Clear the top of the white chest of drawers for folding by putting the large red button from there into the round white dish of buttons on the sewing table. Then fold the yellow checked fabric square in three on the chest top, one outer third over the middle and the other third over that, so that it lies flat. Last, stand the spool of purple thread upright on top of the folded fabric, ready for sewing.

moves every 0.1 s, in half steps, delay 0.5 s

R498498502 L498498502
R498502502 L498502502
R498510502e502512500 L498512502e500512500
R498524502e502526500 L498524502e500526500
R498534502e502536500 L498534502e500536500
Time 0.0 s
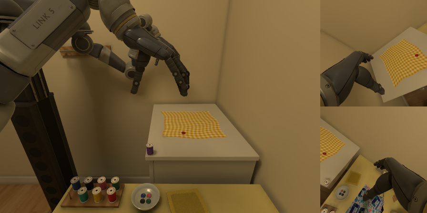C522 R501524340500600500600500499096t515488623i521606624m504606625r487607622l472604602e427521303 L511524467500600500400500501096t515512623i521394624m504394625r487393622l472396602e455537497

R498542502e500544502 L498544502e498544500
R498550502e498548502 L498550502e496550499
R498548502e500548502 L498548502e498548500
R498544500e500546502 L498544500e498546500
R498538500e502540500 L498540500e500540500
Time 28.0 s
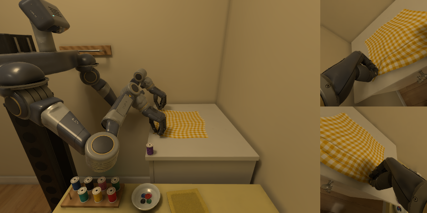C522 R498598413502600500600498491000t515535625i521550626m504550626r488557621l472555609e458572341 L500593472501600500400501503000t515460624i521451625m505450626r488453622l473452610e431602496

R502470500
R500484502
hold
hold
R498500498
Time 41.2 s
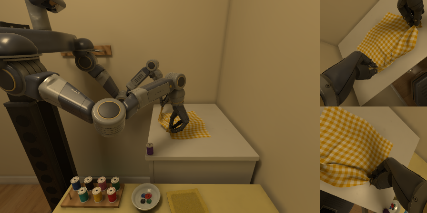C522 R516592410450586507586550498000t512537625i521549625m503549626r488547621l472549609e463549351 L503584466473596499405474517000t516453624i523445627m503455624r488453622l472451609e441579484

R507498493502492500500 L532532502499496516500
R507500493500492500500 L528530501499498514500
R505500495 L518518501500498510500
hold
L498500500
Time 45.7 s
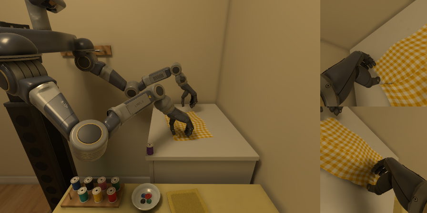C522 R524596406502600501599498512042t515518624i521575625m504575626r487576622l472578610e453559338 L543588469486599498401485492038t515480625i521427625m504427625r487426622l472424609e456565483

hold
Rt500495500i500504500m500505499r500504500l500504500
R502502500t500489500i500508500m500509500r500508500l500508500
R506502501t500488500
R506502501t500489500
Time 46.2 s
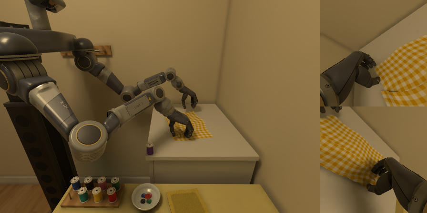C522 R524598406502600501599498512042t515518624i521575625m504575625r487576622l472578610e452560338 L546591471502600501401502487038t515480625i521427625m504427625r487426622l472424609e449573483

R504502501t500493500
R502502500
hold
R498502500500500498500
R498500500t501499500
R500482500t501501501
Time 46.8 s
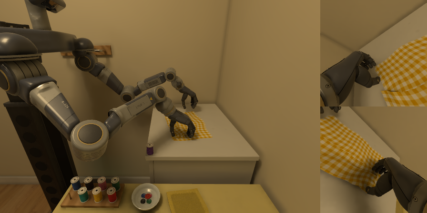C522 R526598406502600501599498512059t515509624i521583625m504584625r487584622l472586609e453560338 L545591471502600501401502487038t515480625i521427625m504427625r487426622l472424609e449573483

R504464499
R520456500t500505500i500498500m500499499r500494500l500493500
R539458499t500509499i500495500m500498499
R564474498500498500500t500501499i500501500m501500500r500501500l500502500e534460525
R582490495t500499500m500501501l500505500
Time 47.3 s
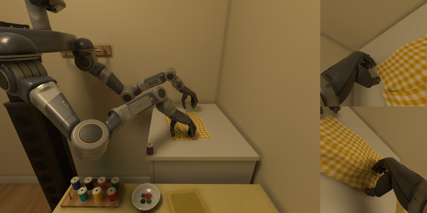C522 R526598406502600501599498512063t515506624i521583625m504584625r487584622l472586609e453560339 L545591471502600501401502487038t515480625i521427625m504427625r487426622l472424609e449573483

R584498496t500498500l500505499
R576504498
R559508501
R542510502
R522506502
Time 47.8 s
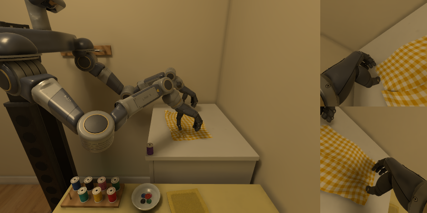C522 R535590406502600501599498513054t515512624i521580625m504583625r487580622l472581610e458553342 L545591471502600501401502487038t515480625i521427625m504427625r487426622l472424609e449573483

R506502501
hold
hold
R494514497t500505500i500495500m500495499r500496500l500494500 L501514496t500499500r500501500l500501500
R493526495t500511500i500488500m500488499r500489500 L503528493i500501500m500501500
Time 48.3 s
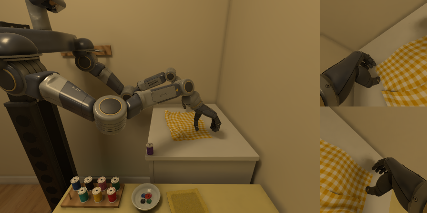C522 R553591406502600501599498513059t515510624i521584625m504584626r487584622l472586609e464546353 L546591471502600501401502487038t515480625i521427625m504427625r487426622l472424609e449573483

R494528497500502500500t500506500i500497500m500499500r500494500l500495500 L503530493500502500500
R496524497t500502500i500498500m500498500l500496500 L501524494
R496522499t500503500i500497500m500496500r500497500l500494500 L498520498
R496518499m500495500 L498518500
R496512499m500495500 L498512500
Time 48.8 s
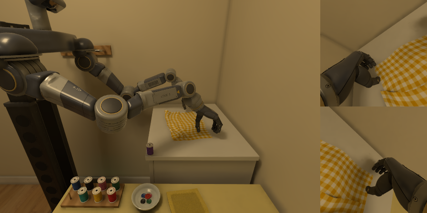C522 R555593406502600501599498513057t515511624i521583625m504583625r487584622l472585609e464547354 L546592471502600500401502487038t515480625i521427625m504427625r487426622l472424609e448573483

Rm501500500r500495500l500496500e504496503 L498512500
Rt500508499i500497499m500498499r500495500l500496500
Rt501513498i499494499m500497499
R498512500498500500500t501517497i499492499m500496499 Lt500496500i500504500m500505500r500504500l500504500
R494510499t502523494i499489498m500494499r500498500l501498500 L494512501r500505500l500505500
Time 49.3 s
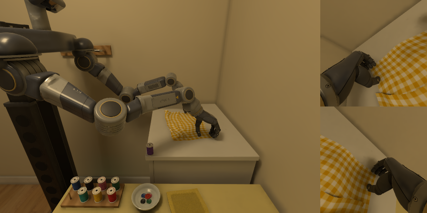C522 R554598405502600501599498512041t515518624i521574625m504574625r487574622l472575609e463549354 L547598470502600500401502488036t515479624i521428625m504427625r487427622l472425609e447575482

R492508499t503524492i500487497m500492498r500497500l501496500 L490512500i500504500m500505500r500505500l500505500
R490508498t502518493i500488497m500492499r500495500l500495500 L488512500t501495500i500504500m500505500r500505500l500505500
R488506498t501511496i500491498m500493499r500495500l500494500 L490510500i500504500m500505500r500505500l500505500
R488504498i500491498m500495500r500495500l500495500 L489510502t501497500i500504500m500505500r500505500l500505500
R490504498t501509497i500490498m500495500r500495500l500495500 L489510502t501497500i500504500m500506499r500505500l500505500
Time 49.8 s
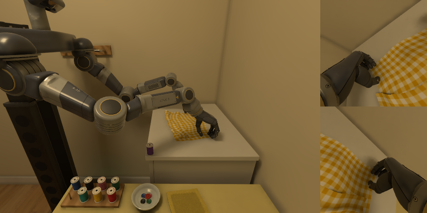C522 R554599405502600500599498512021t515532622i520566624m504570624r487569622l472571609e464548354 L546598470502600500401502488034t514478624i521429625m504430626r487429622l472427609e447574482

R490506498t501510496i500489497m500496500r500495500l500496500 L490510500t501497501i500504500m500505500r500505500l501505500
R490506498t501511495i499488496m500496499r500496500l500496500 L490510500i500505500m500505500r500505500l501505500
R490508498t501512495i499487496m500496500r500496500l500496500 L492510500t500498501i500505500m500504500r500505500l500505500
Rt501513494m500496499 L494510499t500497500i500505500m500505500r500506500l500505500
Ri499486495r500498500 Lt500497500i500505500m500505500r500506500l500505500
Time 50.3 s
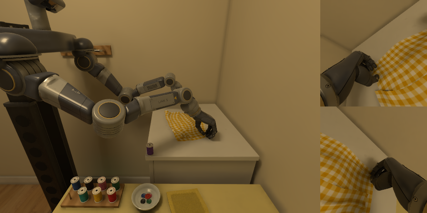C522 R552599405503600501599497512000t517547618i521559623m504559622r487562622l472563609e463550352 L545599469502600500401502488020t515471624i521435625m504437625r487437622l472435609e446576482

Rt502514494i499485495m500496499r500498500l500498500 L496510499t500497500i500505500m500505500r500506500l500505500
Rr500498500 Lt501496500i500505500m500505500r500506500l500505500
R496508497i500484494l500498500 L498510502i500505500m500505500r500505500l500505500
R496506497t502516493i500483494m501495499r500498500l500498500 Lt501495500i500505499m500505500l500505500
R496504499t502516492m501495498r500498500 L498506502i500506499
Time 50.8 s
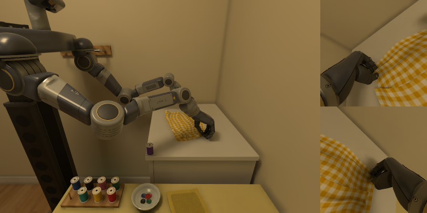C522 R551599405503600501599497512000t517548619i521558624m504555623r487556622l472558609e462551351 L543598469502600500401502488007t515466624i521442625m504445625r487445622l472442609e445577482

R496496501r500498500l500498500 L496498501t500494500
R494486501t501517491i497483493m500495498r500498499l501498500 L496488499t501492498i499504499m500503499
R492472500 L492474499t502480493i499510496m500506497
R490464500i497483493 L491464496t503469486i498517493m501509495
R490474500r500499500l500499500 L490474498t504467484i498519492m501509495
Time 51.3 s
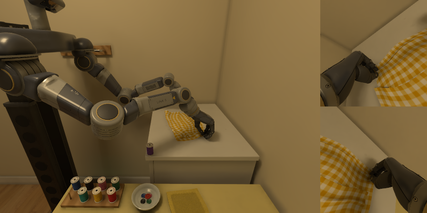C522 R551599405503600500599497512000t517549620i523558625m504553623r487553622l472555609e462550351 L543598469502600500401502488000t515464625i521449626m504452626r487453622l472450609e445577482

Ri498482493 L496490499
Rm501495498
Rt502518491
hold
Ri500481492r500499500l500499500 L496498499
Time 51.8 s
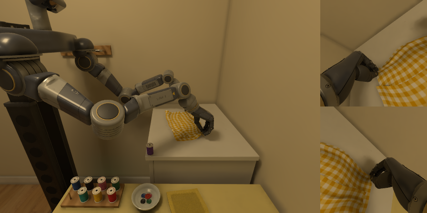C522 R550594405502600500599498512000t517549620i522557625m504552623r487551621l473553609e462549349 L542594469502600500401502488000t515461625i522449626m504454626r487453622l472451609e445576482

Rm500494497
Li498519491
R498498500t502517491
hold
Rr500499500
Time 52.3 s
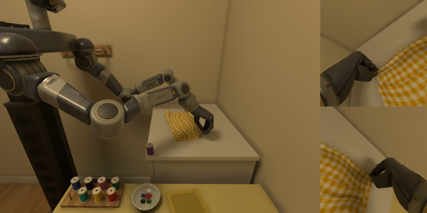C522 R549593405502600500599498512000t516550620i520557626m504552624r487550621l472552609e463549349 L542593469502600500401502488000t513458624i521449626m502454625r487453622l472451609e446576482

Ri498480492
L496498499500500498500
R486494497502500488500t502517491l500499500 L486492497502500488500
R472486495503500476500 L474486497503500476500
R462484495504500468500m501494498 L464484495504500468500
R462486497504500466500e460540456 L462486497504500466500
R464492497504500466500e458542464 L466492496504500466500
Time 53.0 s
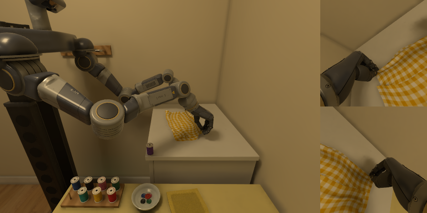C522 R549593405502600500599498512000t517551620i521557626m504552624r487549621l472551609e463549349 L542593469502600500401502488000t514457624i523449626m502453626r487453622l472451609e446576482

R468496496504500466500e452548473 L470496496504500466500
R470500496504500466500e446552482 L472500499504500466500
R470502496504500466500t502518490i499480491 L470502496502500466500
R470506498504500466500r500499500 L470506496502500466500
R472510497504500466500m500493497 L472510499504500466500
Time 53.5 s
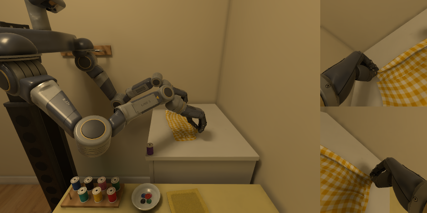C522 R543590404527596503596473512000t516550620i520557626m504552624r487548621l472550609e455557340 L535590468527596504404527489000t514457624i523449626m502454626r487453622l472451609e433585482

R474512497504500466500 L474512499504500466500
R476512497504500468500 L474512497504500466500
R482508499502500478500e450534517 L482508497502500478500
R492504499500500490500e483512505 L492504499
L500500500500500498500
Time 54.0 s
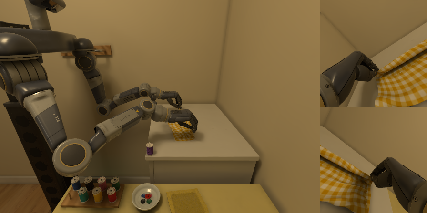C522 R537590403553585507584447510000t516550620i517558626m504551624r487548621l472550609e439572335 L529590467553585506416553490000t514457624i523449626m502454626r487453622l472451609e411593478

R500500500 L500500500
hold
hold
hold
hold
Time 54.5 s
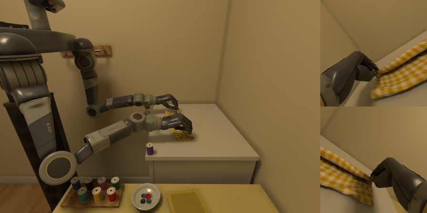C522 R532592403570570509570429508000t516550620i517557626m504551625r487548621l472550609e424583339 L525592467570571508430571491000t514457624i523449626m502454626r487453622l472451609e396595473

hold
L498498502
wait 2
R494500499 L494500499
R490504498t502511495i503484494m501498498r500504501l499503501 L492502499
R486504499t500494501i504497498m500508500r500508500l499510501 L490502498
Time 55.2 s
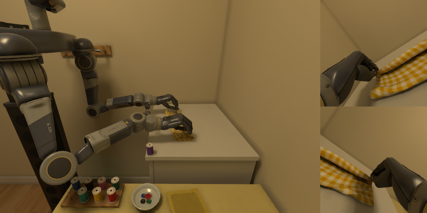C522 R533592403570571509570429508000t516550620i517557626m504551625r487548621l472550609e424583339 L525592467570570509430571491000t514457624i523449626m502454626r487453622l472451609e396595473

R486504499t499478504i502509500m500512500r499518501l499518501 L490502500
R486502499t498474504i502513500m500514500r500515500l500516500 L490502500
R484498497t498477503i501510500m500513501r501509500l501509499 L492502500
R482494497499500504500t499490501m500507501r501506499l501505499
R482490497498500510500t500498501r500504500 L496500499
R484480497496500520500t500501500
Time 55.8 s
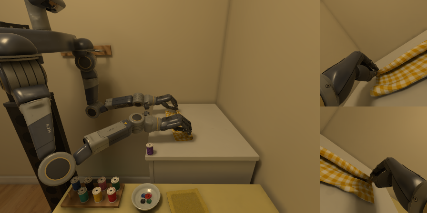C522 R531593403570571509570429508000t517550620i520558626m504552624r487551622l471554610e422584339 L524592467570570509430571491000t514457624i523449626m502454626r487453622l472451609e395595473

R486470499497500528500
R490460500496500534500
R496458501496500534500
R495470503498500522500
hold
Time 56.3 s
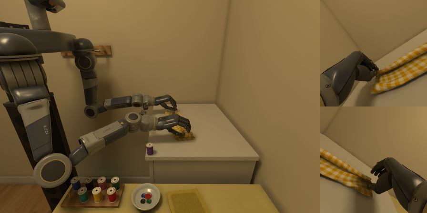C522 R527592402568573509572431509029t515524624i521568626m504569625r488567621l472570609e420585338 L523593467570570509430571491000t514457624i523449626m502454626r487453622l472451609e393595473

hold
hold
R507500516498500512500t500496500i500505500m500504500r500505500l500504500e535474507
R514500531497500526500t500487500i500513500m500512500r500512500l501512500
R517498540496500534500t500485500i500515500m500515500r500515500l500515500
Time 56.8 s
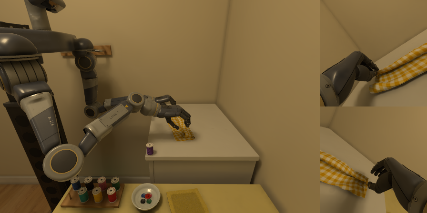C522 R525584402548588506587452511028t515525624i521568625m504569625r487569622l472571609e435574332 L523593467570570509430571491000t514457624i523449626m502454626r487453622l472451609e393595473

R516500544495500536500
R516498544496500534500
R516496544496500534500
R516498544496500534500
R518500544496500534500
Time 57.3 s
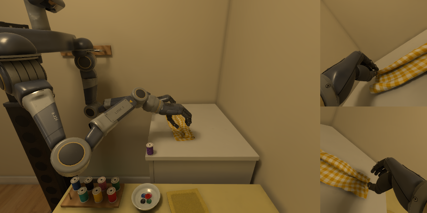C522 R525584404541591505590459511032t515523624i521571626m504571625r487571622l472573609e442569334 L522593467571570509430571491000t514457624i523449626m502454626r487453622l472451609e393595473

R518500542496500534500
R516498542496500534500
R516500542496500534500
R517502538496500532500 L498498500
R513504529496500530500
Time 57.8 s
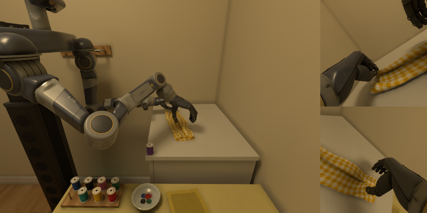C522 R529584416509600501599491512059t515510624i521584626m504584625r487584622l472586609e459556349 L523593467570570509430571491000t514457624i523449626m502454626r487453622l472451609e393595473

R509504518497500526500
R506508513498500520500
R501520515500502512500
R497532514499502504500
R495538507
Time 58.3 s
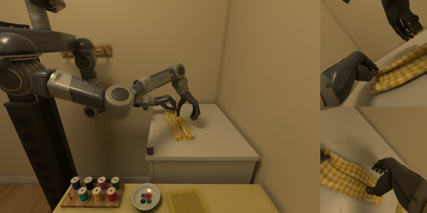C522 R533585428476597497596524512059t515510624i521584626m504584625r487584622l472586609e467541371 L523593467570570509430571491000t514457624i523449626m502454626r487453622l472451609e393595473

R494532499
R491520496
R487506495
R485498495
R485496495
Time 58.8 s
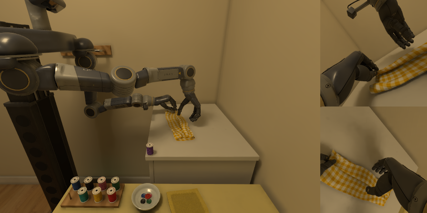C522 R534588434457590495590543511059t515510624i521584626m504584625r487584622l472586609e466531391 L523593467570570509430571491000t514457624i523449626m502454626r487453622l472451609e393595473

R485492495
R485490495
R483488493
R477488492e507506473
R472492488
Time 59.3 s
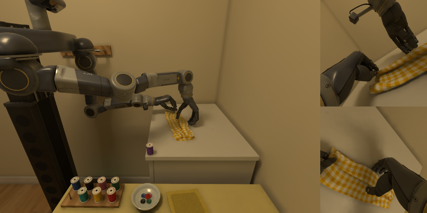C522 R532594434458591495590542511059t515510624i521584626m504584625r487584622l472586609e466536387 L523593467570570509430571491000t514457624i523449626m502454626r487453622l472451609e393595473

R466494485
R463496481
R459498478
R458500474
R459498472
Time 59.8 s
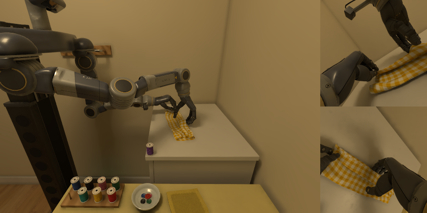C522 R529592433458591495590542511059t515510624i521584626m504584625r487584622l472586609e467539380 L523593467570570509430571491000t514457624i523449626m502454626r487453622l472451609e393595473

R459498472
R459498472
R459498472
R460496474
R463492479
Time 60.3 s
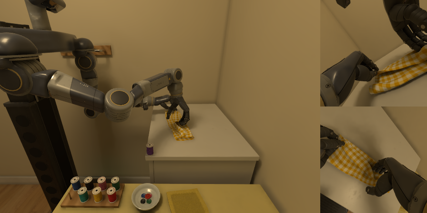C522 R518591428458591495590542511059t515510624i521584626m504584625r487584622l472586609e466547368 L523593467570570509430571491000t514457624i523449626m502454626r487453622l472451609e393595473

R469484482
R476468485e503490484
R483462491
R493474497
R496492499
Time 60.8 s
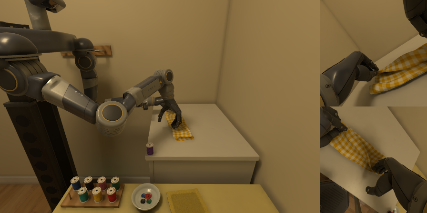C522 R508591420458591495590542511059t515510624i521584626m504584625r487584622l472586609e462554358 L523593467570570509430571491000t514457624i523449626m502454626r487453622l472451609e393595473

hold
hold
hold
hold
Rt500505500i500497500m500497500r500497500l501497500 L496498499t505472486
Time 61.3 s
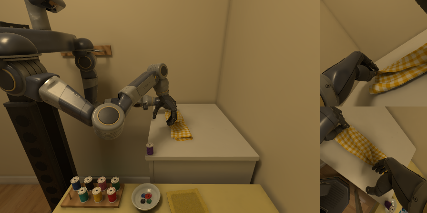C522 R502585417458591495590542511059t515510624i521584626m504584625r487584622l472586609e462553354 L523593467570570509430571491000t514457624i523449626m502454626r487453622l472451609e393595473

Rt500506500i500495500m500495500r500495500l501495500 L492498499t504481491i497511495m502502497r500495500l499495501
Rt500506500m500495500l500495500 L488498498t502501498i499493500m501489500r500489500l499488501
R500498500t500501500i500499500m500499500r500496500l500497500 L486500499t501517501i499484501m501476502r500481501l499481500
R510500502500508498500t501507500i500497500m500498500 L486498499t501523502i499482500m501479501r500480501l501482499
R521502506498518498500t500501500i500498500m500498500l500499500 L484496499t500521502i499485499m501486499r501488499
R527502507499522496500t501506500i500496500 L480494498500500502500t500509501i499493499r500494499l501493499
R529502510501524496500t500498500i500499500 L478492498499500506500t500502500m500499499r500498499
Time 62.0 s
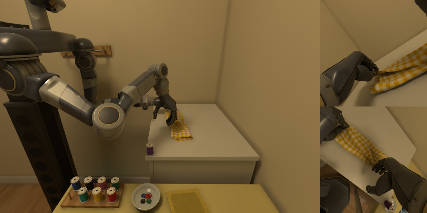C522 R502584417458591495590542511051t515514624i521580626m504581625r487581622l473582609e462553354 L522593467570570509430571491000t514456623i522448626m503452625r487451622l471449610e392595472

R529502508501524496500 L478484498498500510500t500499500
R529504510499524496500i500501500 L478478498499500514500i500501500
R531504508499526494500 L478468500499504516500
R531504510499526494500 L477460502499508516500
R529502508499524496500 L464452507500512520500
